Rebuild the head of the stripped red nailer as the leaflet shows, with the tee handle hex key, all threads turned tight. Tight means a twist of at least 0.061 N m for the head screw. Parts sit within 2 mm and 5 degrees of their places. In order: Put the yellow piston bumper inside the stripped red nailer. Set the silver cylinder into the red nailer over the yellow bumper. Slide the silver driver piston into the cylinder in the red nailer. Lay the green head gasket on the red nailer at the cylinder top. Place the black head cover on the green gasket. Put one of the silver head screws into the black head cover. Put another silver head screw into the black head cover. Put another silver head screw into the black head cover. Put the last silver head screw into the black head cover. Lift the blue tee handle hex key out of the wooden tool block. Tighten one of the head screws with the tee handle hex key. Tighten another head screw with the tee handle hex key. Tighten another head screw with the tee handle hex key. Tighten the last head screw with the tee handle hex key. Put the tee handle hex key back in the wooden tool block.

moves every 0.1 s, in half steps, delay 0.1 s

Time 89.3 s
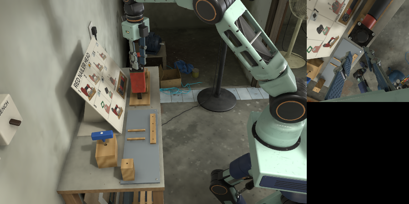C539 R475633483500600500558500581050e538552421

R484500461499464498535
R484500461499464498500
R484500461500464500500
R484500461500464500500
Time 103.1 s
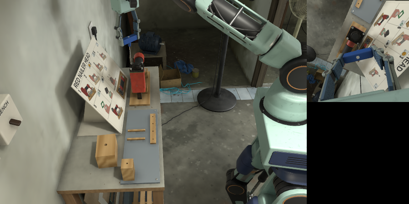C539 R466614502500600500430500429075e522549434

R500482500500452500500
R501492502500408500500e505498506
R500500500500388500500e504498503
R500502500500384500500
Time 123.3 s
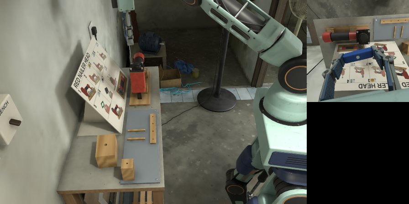C539 R466612503500600500543500410075e526546438

R498500501500390500500
R500500500500390500500
R500500500500386500500
R498500501500388500500
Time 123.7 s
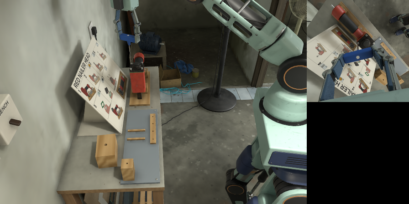C539 R466613503500600500596500473075e528545440

R498500501500388500500
R500500500500390500500
R499498498500388500500
R499500498500386500500
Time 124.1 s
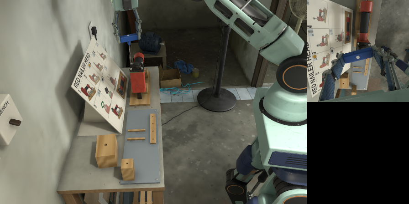C539 R466612503500600500583501555075e530544443

R500500500500388500500
R500500500500388500500
R499500498500386500500e502500504
R499500498500386500500
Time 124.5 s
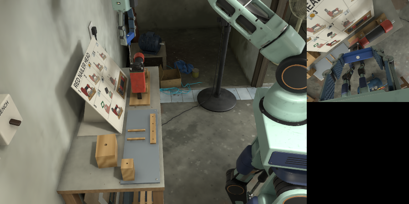C539 R466613503500600499512501599075e532544444

R499500498502390499500
R502500499502388499500
R502500499500386500500
R502498499500388500500
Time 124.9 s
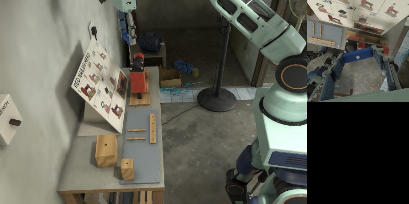C539 R466613502500600500433500574075e533543446

R502498499500390500500
R502500499500386500500
R501500502500386500500
R501500502500388500500
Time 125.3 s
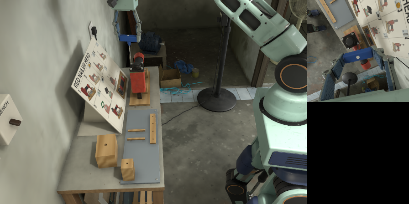C539 R466613502500600500400500498075e536543448

R500500500499394498500
R500500500500422500500
R500500500500454500500
R502498499500478500500
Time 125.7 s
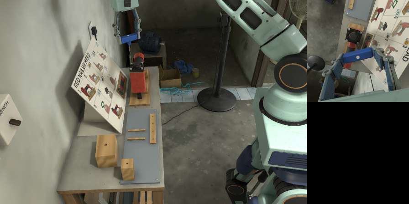C539 R466613503500600500419500442075e537543450

hold
hold
R500504500
R500508500
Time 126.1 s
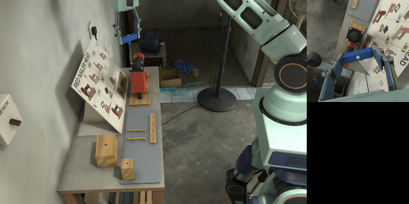C539 R466613502500600500420500440075e537543450

R499512498
R500512500500508500500
R500510500500548500500
R499508498500594500500
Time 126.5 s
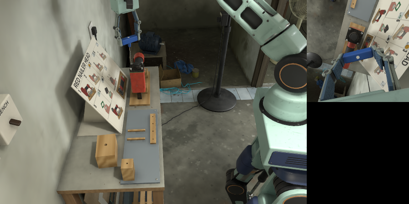C539 R466615502500600500412500453075e537543450

R497510499500614500500
R497510499500616500500
R497510499500616500500
R497510499500616500500
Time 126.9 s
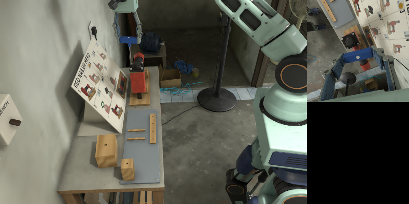C539 R466615502500600500407500537075e535543447

R497510499500616500500
R496510502500616500500
R496510502500618500500
R498510501500620500500
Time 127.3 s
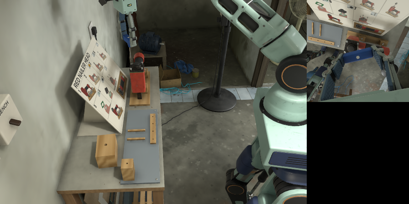C539 R466615502500600500471500596075e532544445

R498510501500618500500
R498510501500616500500e485506485
R498510501500616500500e484506483
R498510501500616500500
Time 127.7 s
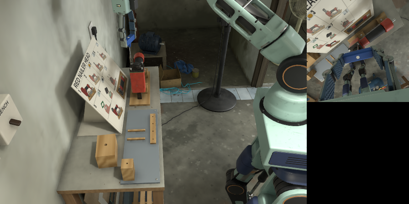C539 R466615503500600500555500583075e530544443

R498510501500618500500
R498510501500618500500
R498510501500618500500
R498510501500618500500
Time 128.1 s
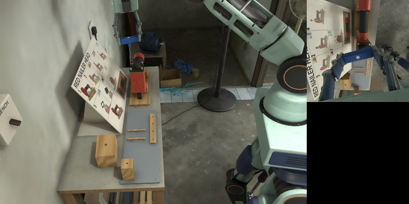C539 R466615503500600500600500510075e528545441

R500510500500620500500
R499510498502616499500
R499510498500616500500
R500508500500618500500
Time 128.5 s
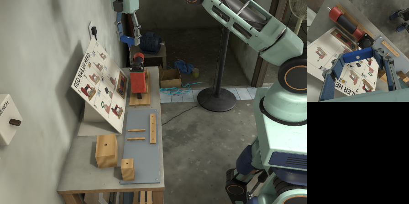C539 R466615502499600500570500429075e526546438

R499508498500620500500
R499508498499610498500
R497508499499568498500
hold
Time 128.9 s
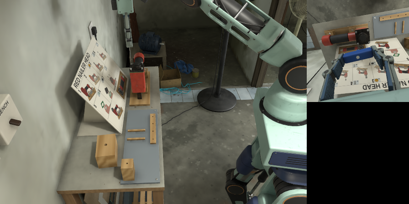C539 R466615502500600500504500400075e525547437

R499508498500504500500
hold
hold
R500496500
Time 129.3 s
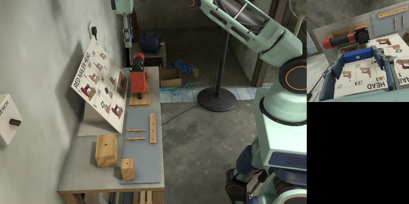C539 R466615502500600500502500400075e525547437

R500486500498492501500
R500484500500452500500
R500492500500410500500
R498498501500392500500
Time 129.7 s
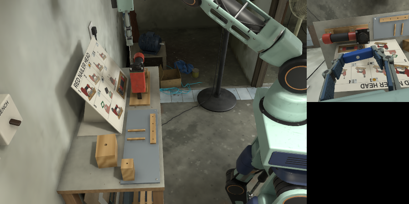C539 R466613502500600500537500407075e526546438

R499500503500390500500e504500507
R501500502500388500500
R500502500499388498500
R498500501500388500500
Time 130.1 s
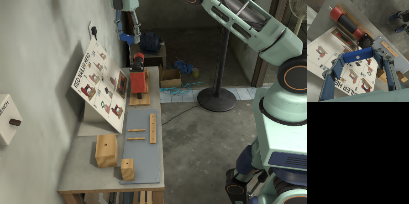C539 R466613503500600500594500467075e527546440

R498500501500388500500
R499498498500388500500
R499498498500386500500
R500500500500390500500
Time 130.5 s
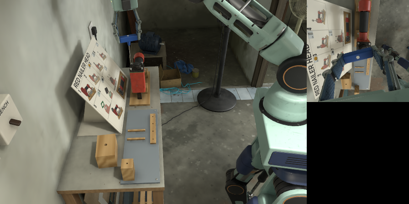C539 R466613503500600500586500550075e529545442

R500500500500390500500
R502500499500386500500
R501500497500388500500
R499500498500386500500
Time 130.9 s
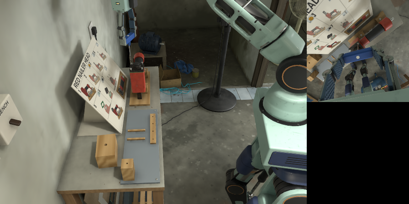C539 R466613502500600500519500598075e531544444

R500500500500388500500
R500500500500390500500
R502498499502390499500
R501498497500388500500e504494503
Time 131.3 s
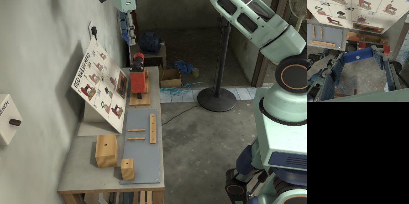C539 R466613502500600500438500579075e533543446

R502500499500386500500
R501502502500386500500
R502500499500388500500
R502498499500388500500
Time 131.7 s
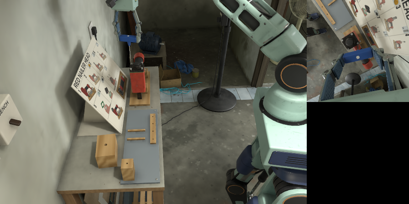C539 R466613502500600500400500504075e535542447

R500498500500394500500
R500500500500422500500
R501502502500456500500
R500500500500480500500
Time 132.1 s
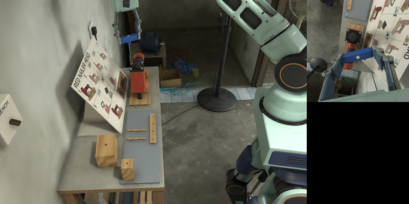C539 R466613502500600500415500447075e536542449

R500498500500494500500
hold
hold
R500502500
R499506498
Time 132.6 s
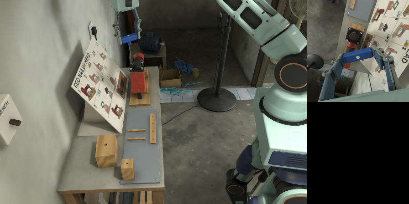C539 R466613502500600500417500445075e536542449

R499512498
R500514500500506500500
R500512500500544500500
R498514501500584500500
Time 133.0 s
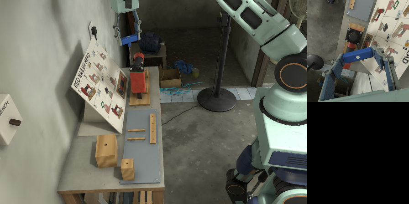C539 R466614502499600500413500450075e536542449

R498514501499602498500
R498514501499606498500
R498514501500604500500
R497514499500606500500
